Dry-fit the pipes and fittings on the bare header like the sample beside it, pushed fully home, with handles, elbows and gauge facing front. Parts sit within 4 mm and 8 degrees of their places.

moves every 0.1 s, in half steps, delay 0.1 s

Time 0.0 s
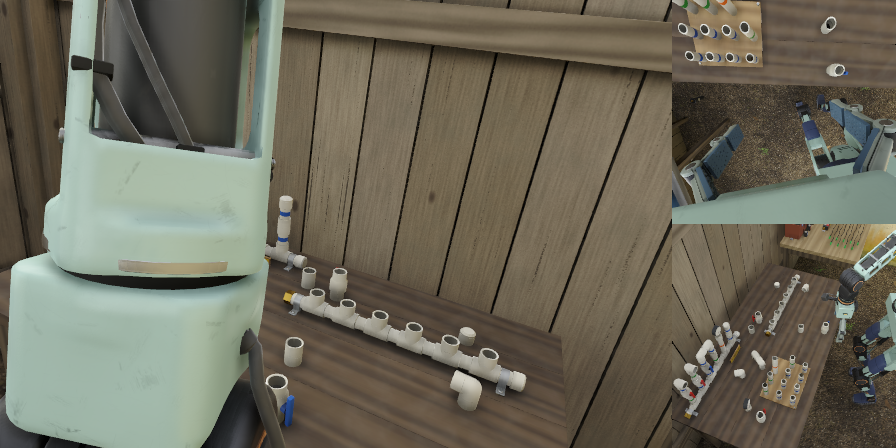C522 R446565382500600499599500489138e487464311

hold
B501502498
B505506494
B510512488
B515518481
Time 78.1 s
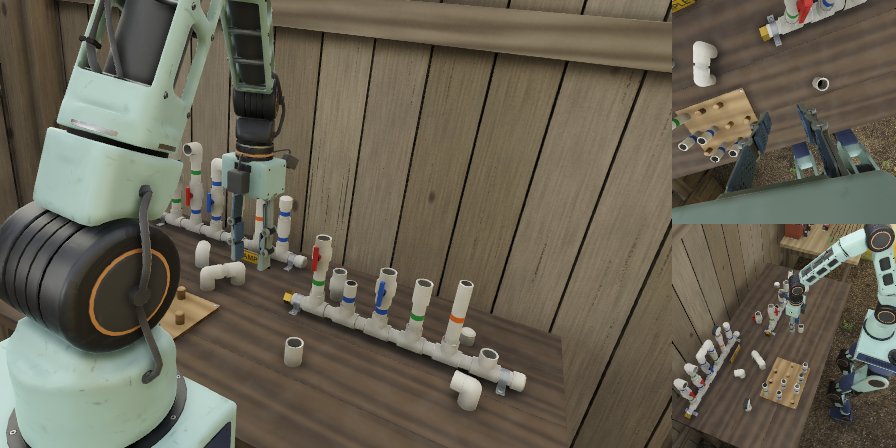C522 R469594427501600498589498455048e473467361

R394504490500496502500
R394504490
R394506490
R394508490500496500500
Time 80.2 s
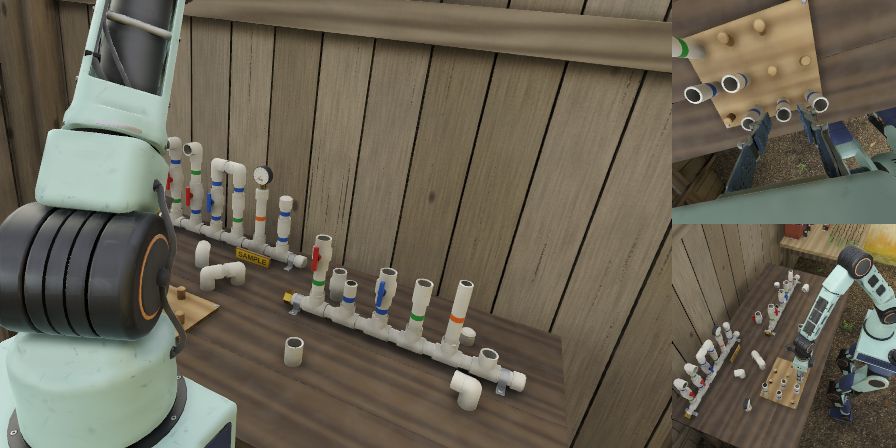C522 R417619422501600497591498460048e451479383

R500520500500500500465
hold
R500498500
hold
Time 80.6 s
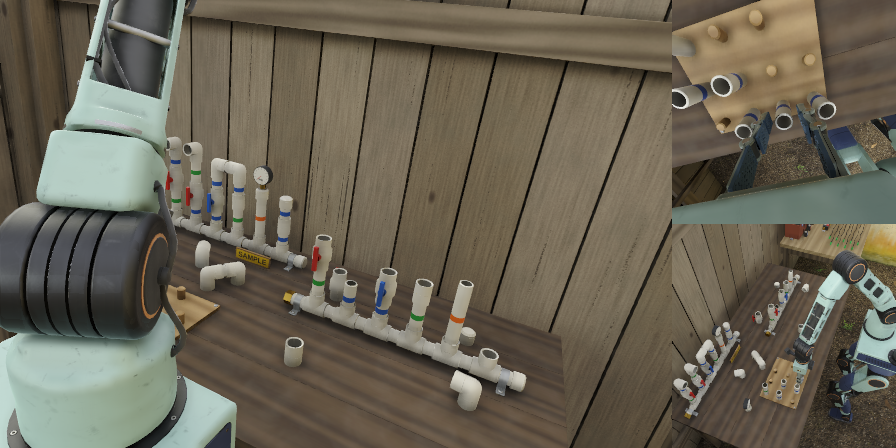C522 R417625422501600497592498460041e450482387

R500492500
R500474500
R502450500
R512426502
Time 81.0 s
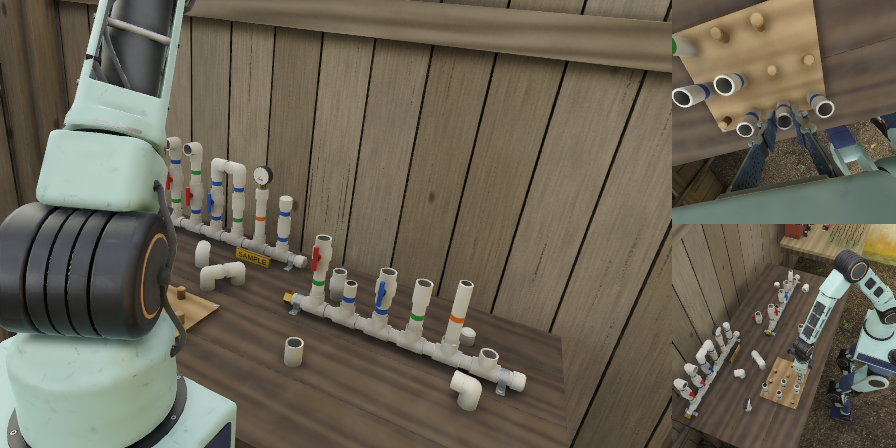C522 R417622422501600497592498460025e451481385

R528412503
R552414504500502500500
R572430505
R588448508498502500500
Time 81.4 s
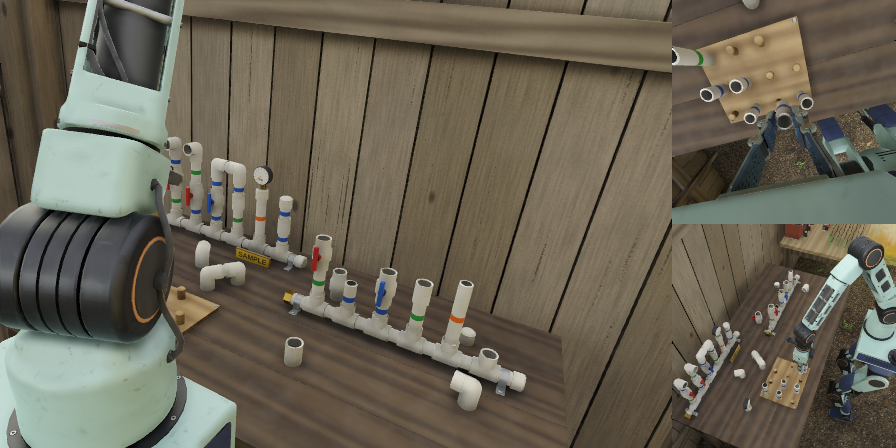C522 R423604422501600498591498460025e457472373

R596462510498504500500
R602472510
R602480510500502498500
R602484510500504498500
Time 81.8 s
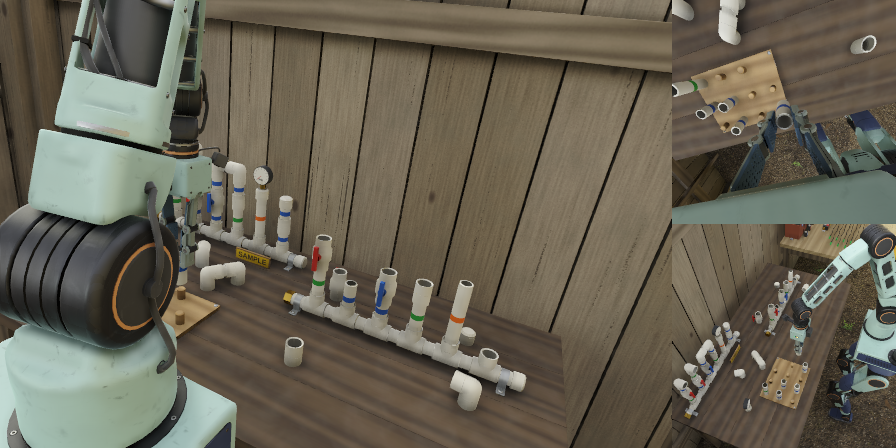C522 R444595424500600497591499458025e465467363

R604484510500504498500
R606482510500504498500
R602484510
R604484510500502498500
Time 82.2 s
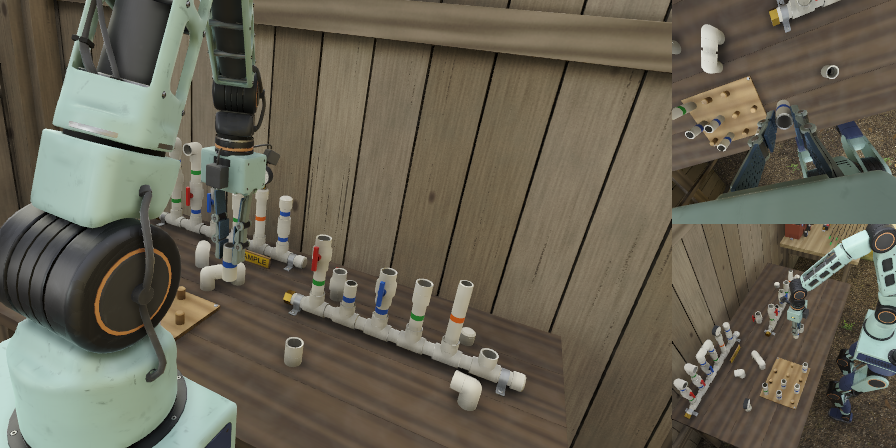C522 R466591426500600497589499455025e470466359

R602484510500504498500
R604482510
R604484510500502498500
R602484510500504500500e540512504
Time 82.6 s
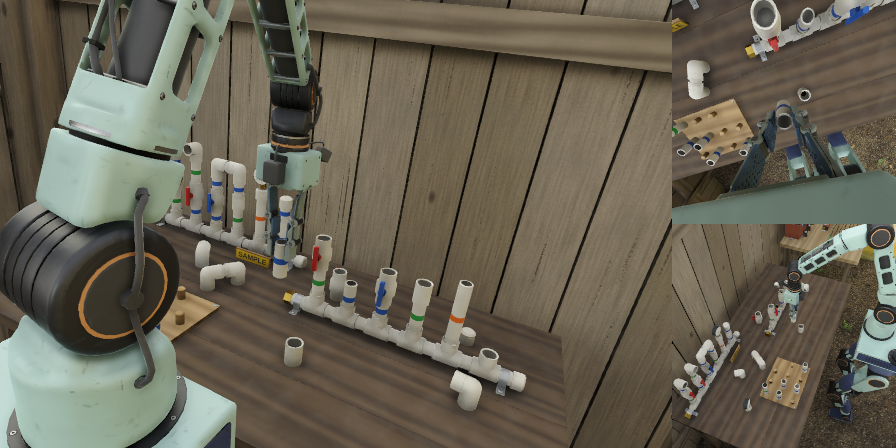C522 R490587428500600497589499454025e477467359

R604482510e544514506
R604484510500502498500
R600484510500504498500
R602484510
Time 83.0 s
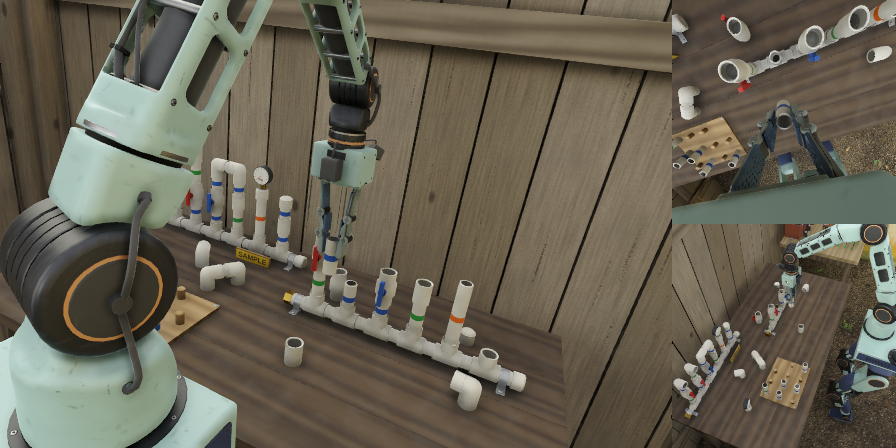C522 R512584430500600497588499452025e486470361

R604484510500504498500
R602484510
R604484510502502498500
R600488510502502500500
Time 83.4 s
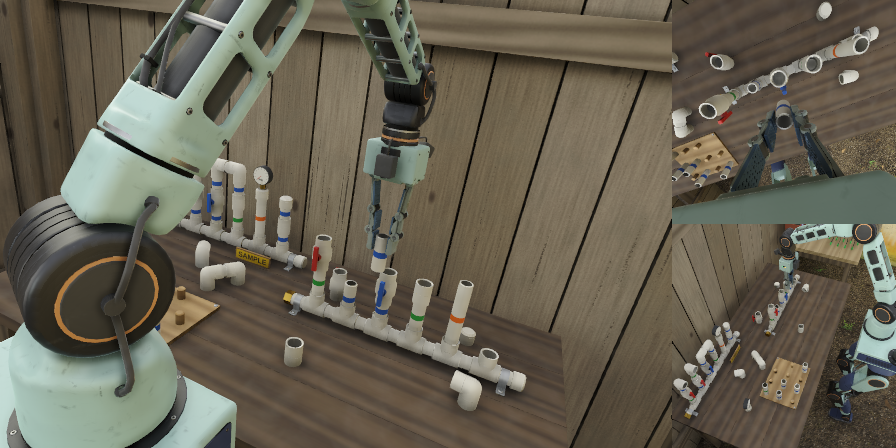C522 R535580433500600497586498449025e496476364

R592492508
R568504507500502498500
R540514504
R518516503
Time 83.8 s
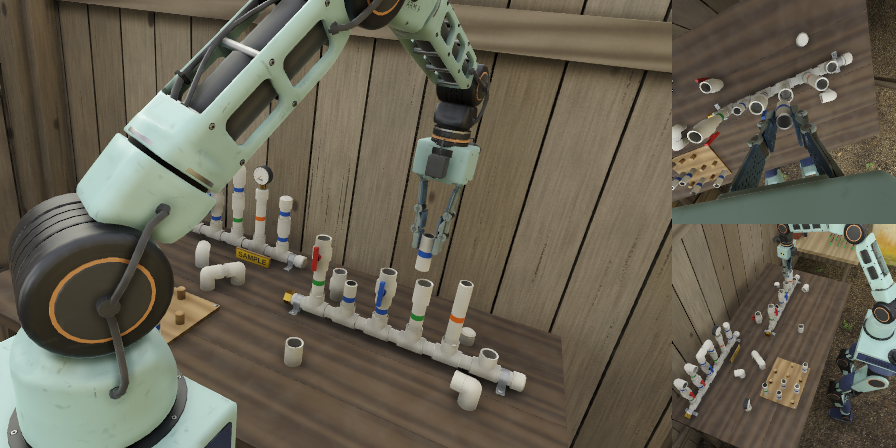C522 R555579434499600497586499448025e505484368

R506512500
R500506500
hold
hold
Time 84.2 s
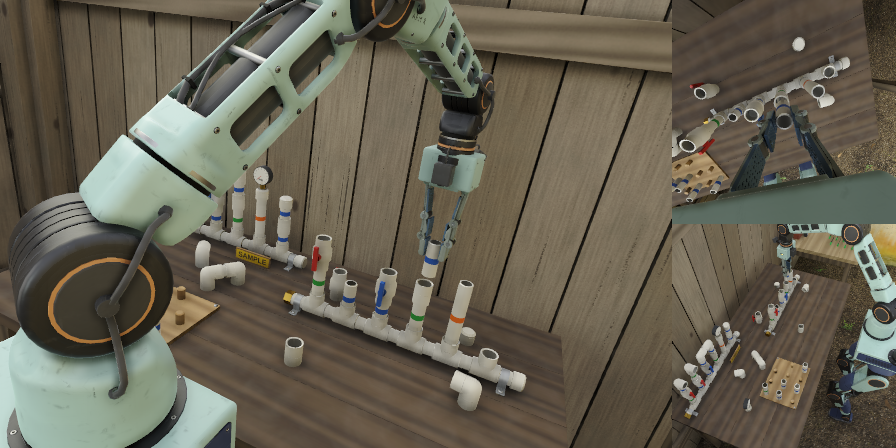C522 R557581434500600497585498448025e507486369

hold
R498512502
R496526504
R496532504
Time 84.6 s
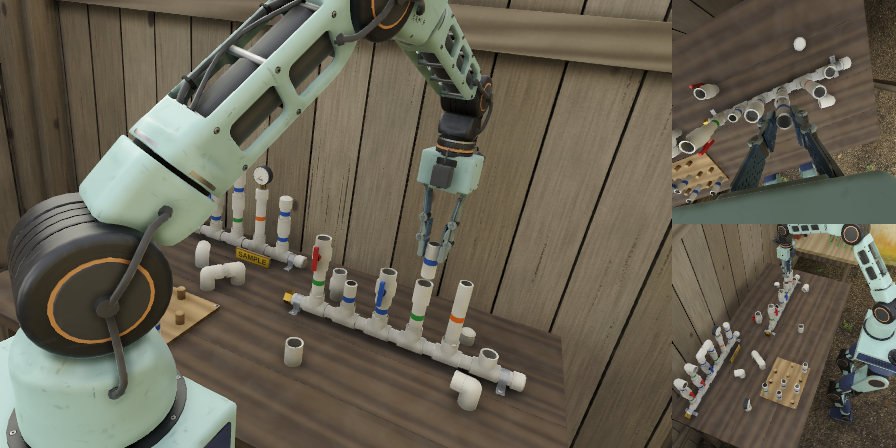C522 R557583435500600497585498448025e507486369

R498528502
R500526500
R500526500
R500520500
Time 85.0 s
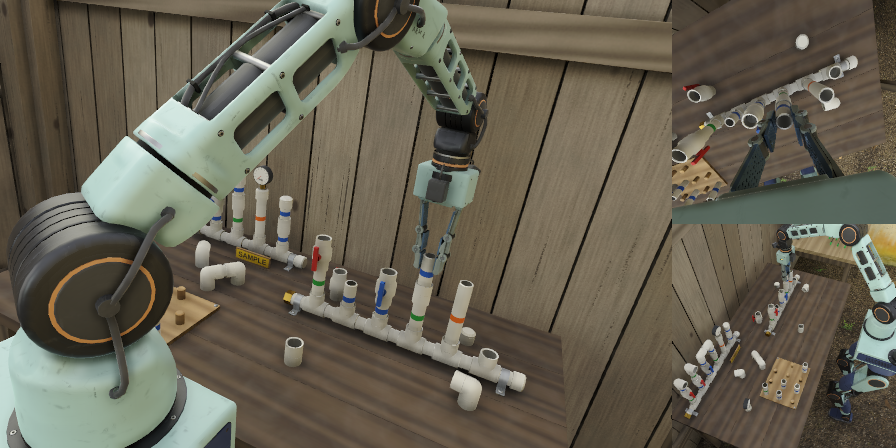C522 R557590435500600497585498448025e508488371

R500514500
R500508500
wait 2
R500506500
R500504500500500502515
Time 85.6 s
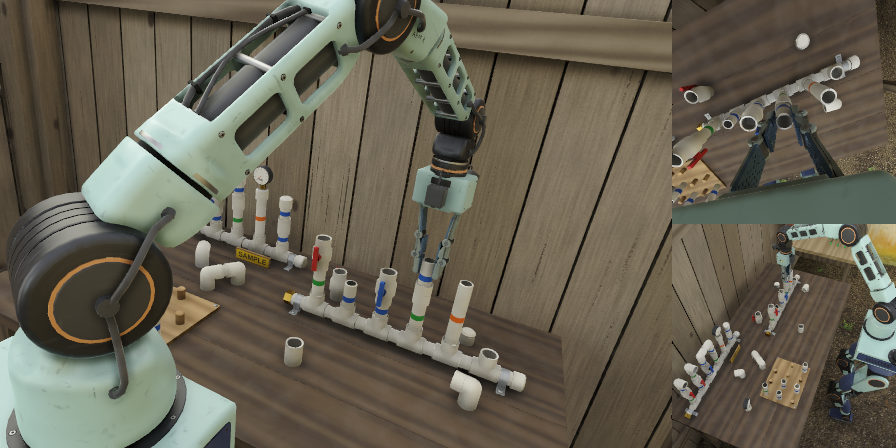C522 R557591435500600497585498448025e509488371

R500502500
R500498500
R500494500
R500490500
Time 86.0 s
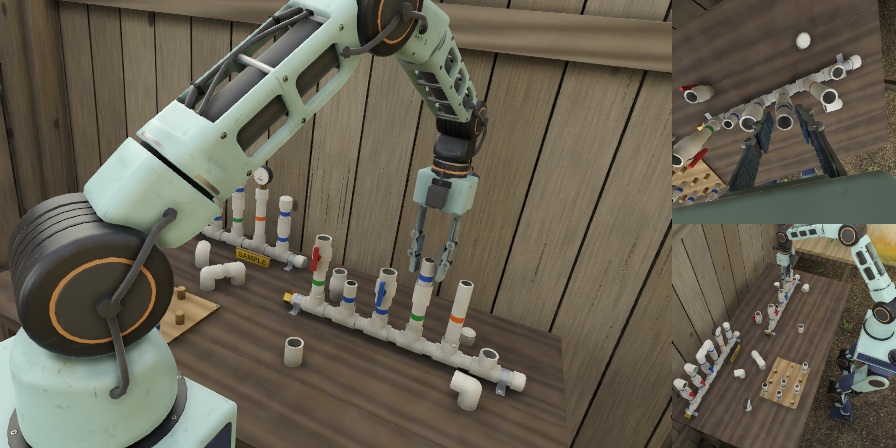C522 R557592435499600497585499448041e509489371

R500472500
R496452500
R486444499
R470446499
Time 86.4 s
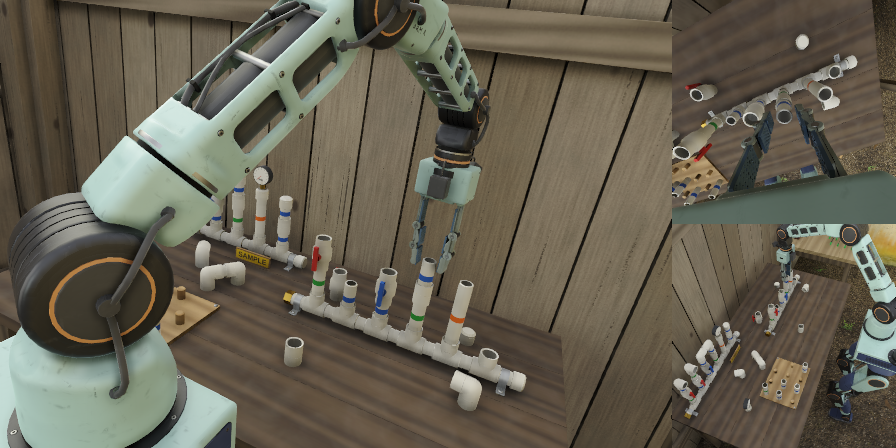C522 R556586435499600497585499448041e507487370

R440468498498498500500e467466481
R412492496e459462480
R396510496500498500500e453462480
R394518496500498500500
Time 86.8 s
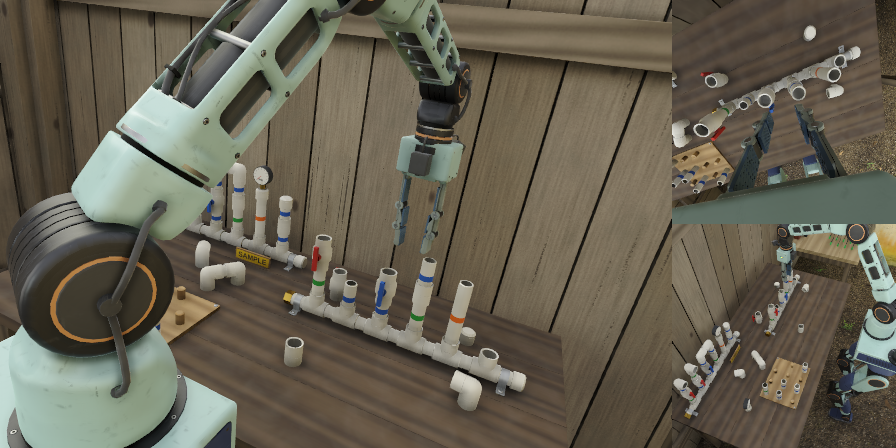C522 R544578435500600497586499449041e500479366

R394520494500498500500
R394520494500496502503
R394520494500496502500
R396520496500498500503
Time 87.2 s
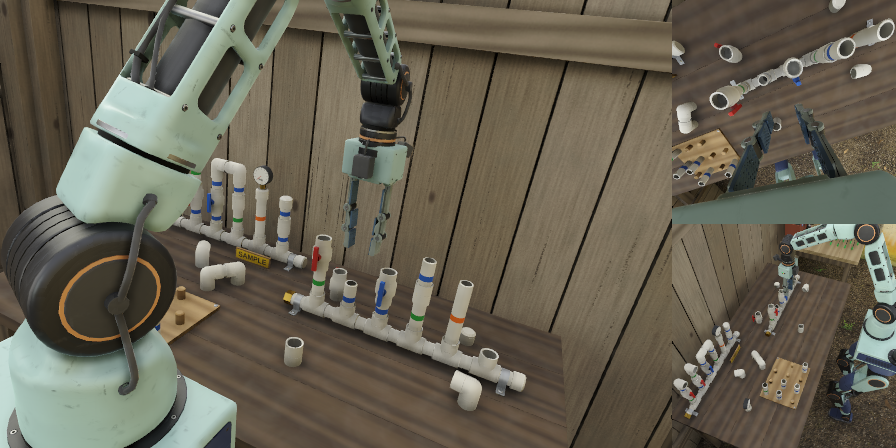C522 R520583434500600497587498451042e490473363

R394520496500498500500
R396520496500496502500
R398520496
R396520496500498502500
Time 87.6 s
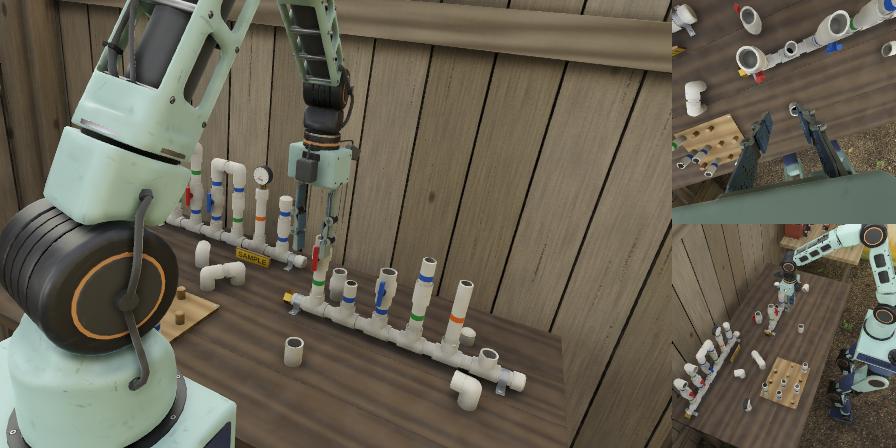C522 R497587433501600498588498453045e481469362

R394520494500496502500
R394520494500496500503
R396520496
R396520496500498502500
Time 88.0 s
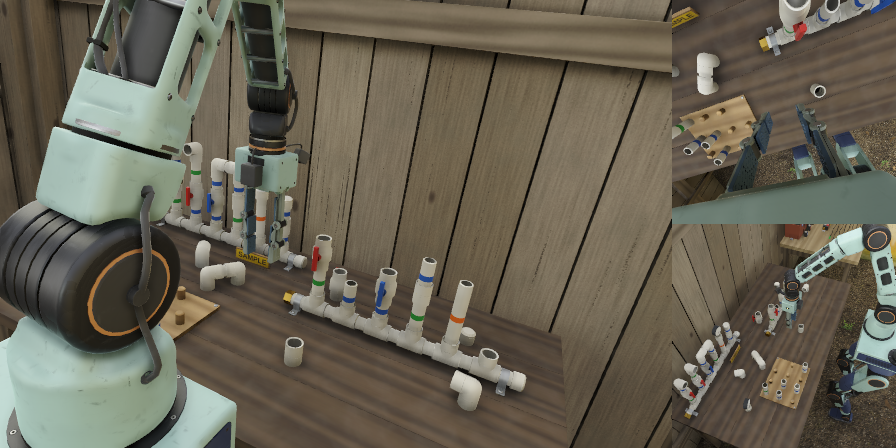C522 R474592432501600498589498455045e473468363

R396520494500496502500
R396520494
R394520496500496502500
R392520496
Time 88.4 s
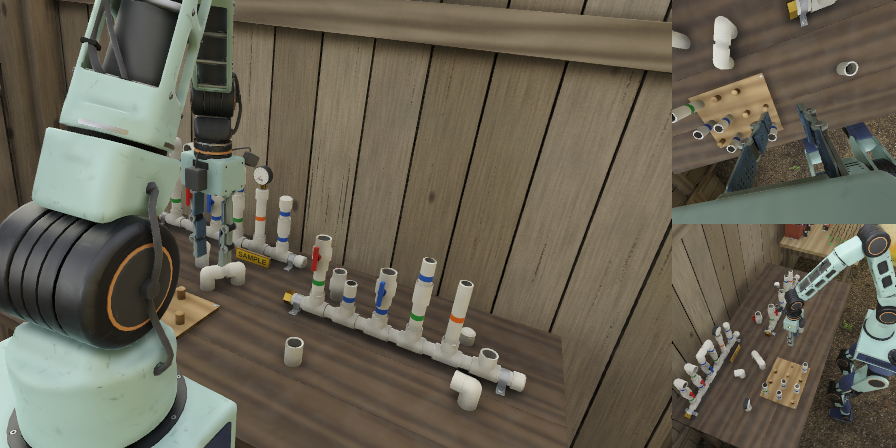C522 R451596430501600498590498456048e467469367

R394520494500498502500e471516529
R396520494500498500500
R398520494500496500500
R394522496
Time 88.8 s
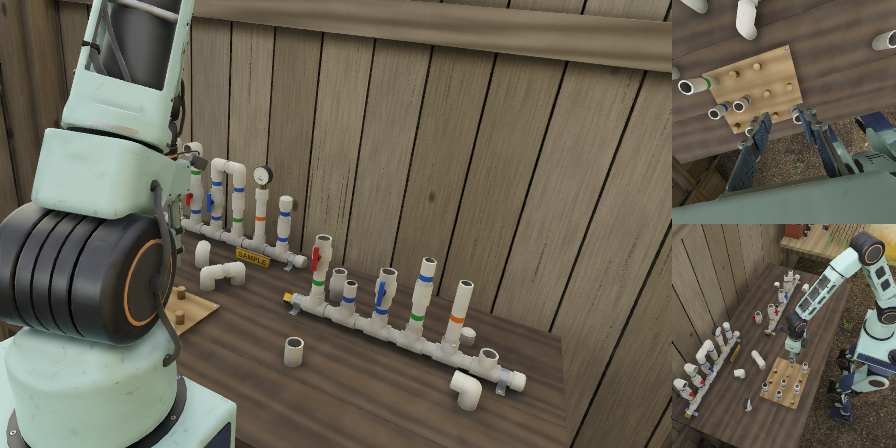C522 R428601430501600497591498458048e459472374

R400530496500498502500
R414538496
R442540496
R470536499
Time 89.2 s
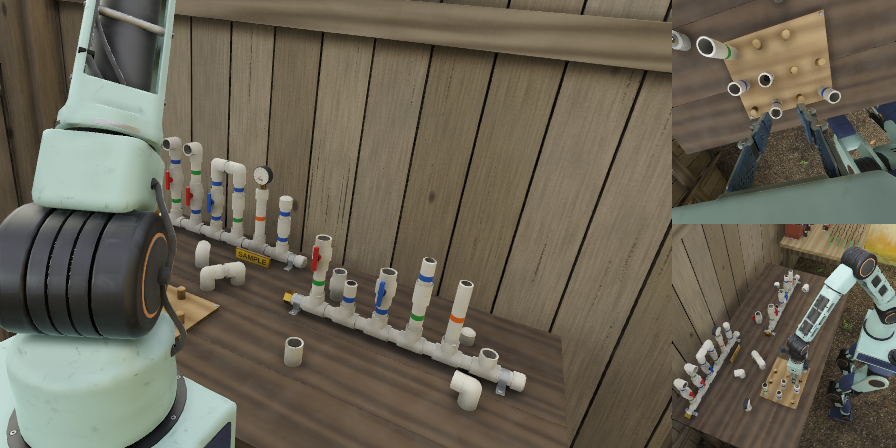C522 R406607429502600497591497460048e448478381

R490526500
R498516500
R500508500
hold
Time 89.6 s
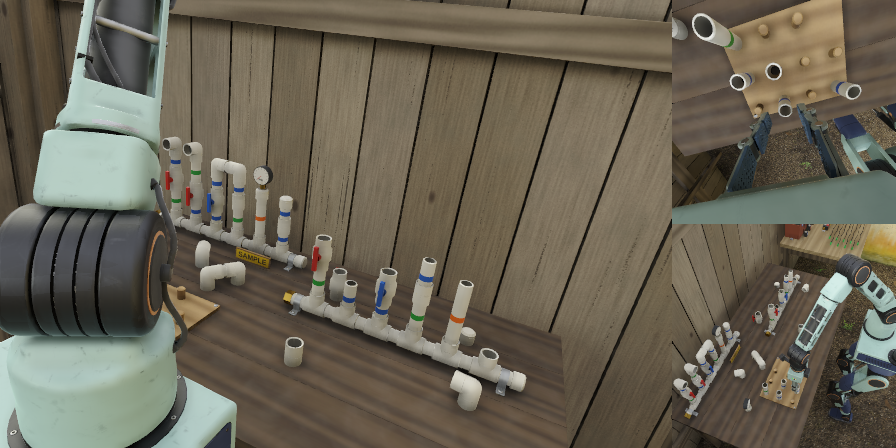C522 R402613428501600497592498460048e445482385

hold
R504514498
R504530496502500500500
R504546496
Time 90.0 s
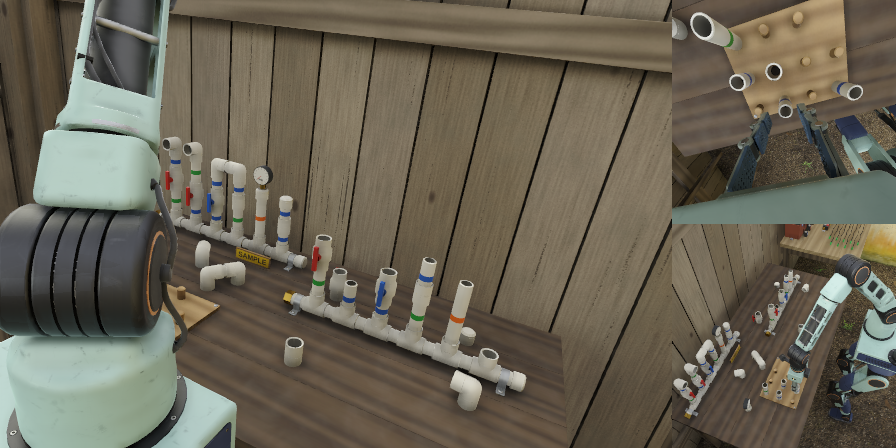C522 R402615428501600498592498460048e445482385

R502550498
R500538500
R498520502500500500466
R500506500
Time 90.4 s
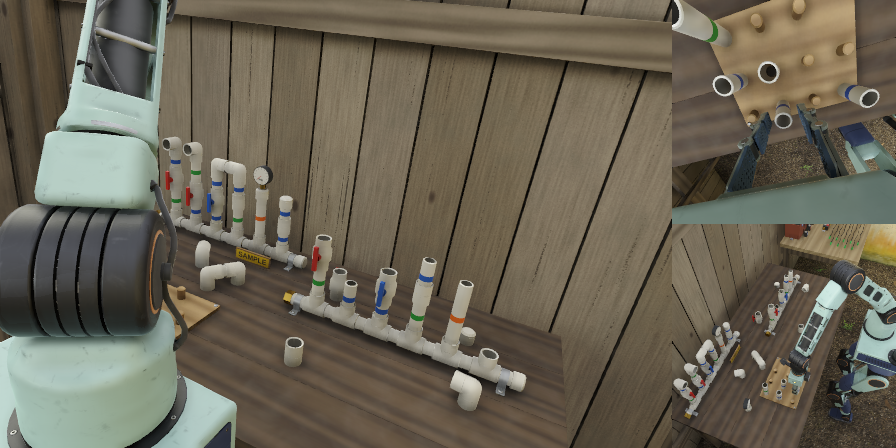C522 R403624428501600498592498460048e442486389

R500498500
R500494500
R500492500
R500478500
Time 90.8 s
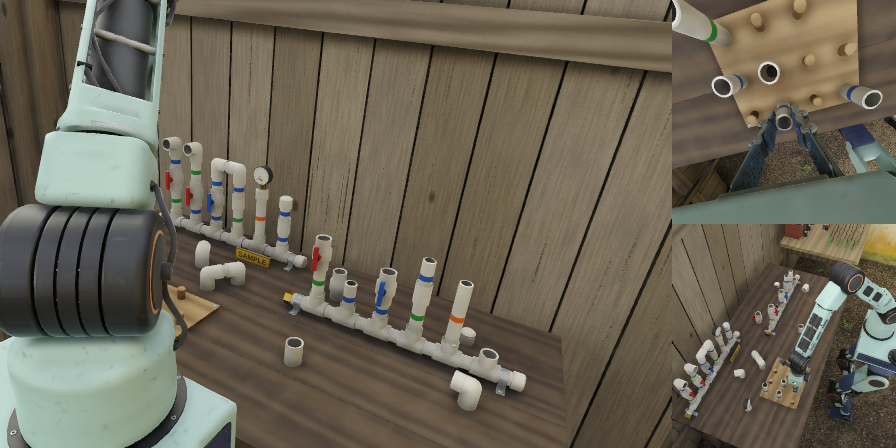C522 R403625428501600498592498460026e442487390

R504462500
R516456501
R534456503
R562462507
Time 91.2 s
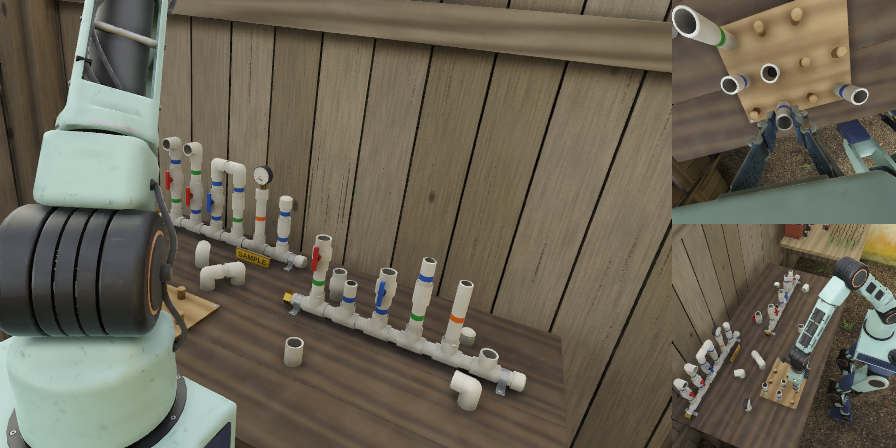C522 R404618428501600498592498460025e444483386

R587466510e559474478
R601468512500502500500
R598472510500504500500
R598474510
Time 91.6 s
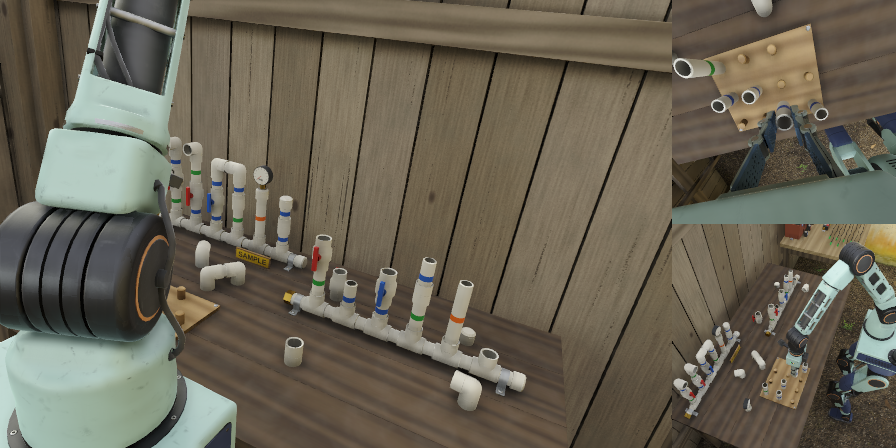C522 R421610430500600499591499459025e456477380

R598474510498502498500
R598474510498504498500
R598472510
R599472512500504500500
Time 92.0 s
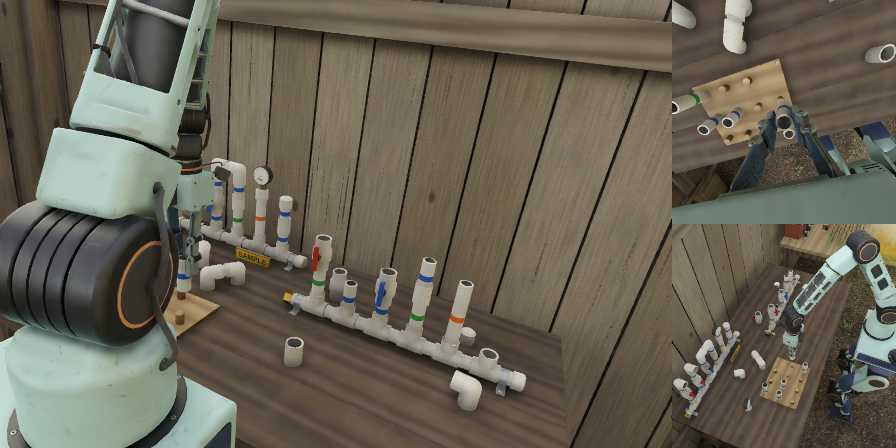C522 R443604432500600498590499457025e466473374

R600472510
R601472512500504498500
R597474512
R598474510500502498500
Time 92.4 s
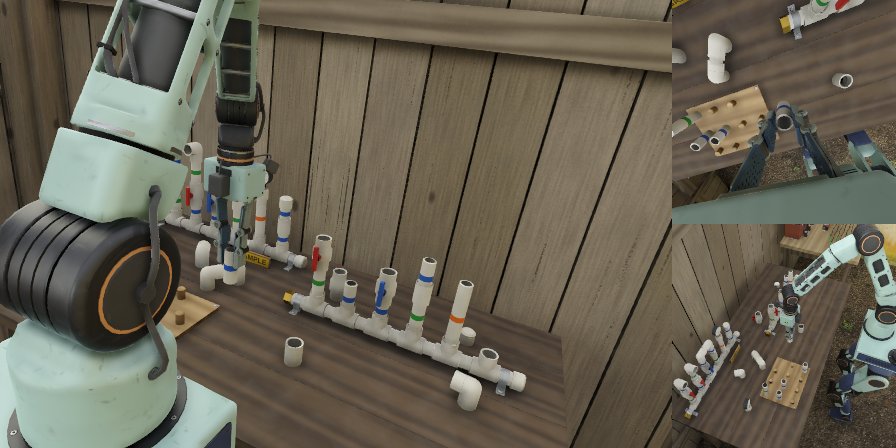C522 R465597434500600498589499455025e473471369

R600472510500504500500
R600472510
R598474510500504498500e536506495
R596476510
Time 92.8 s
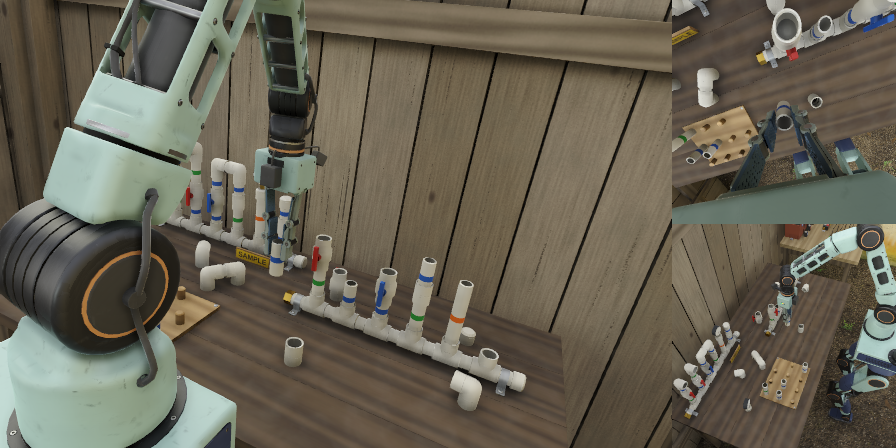C522 R487591437499600498588500453025e480471366

R596474510500502498500
R596472510500504500500
R601472512
R599474512500504498500
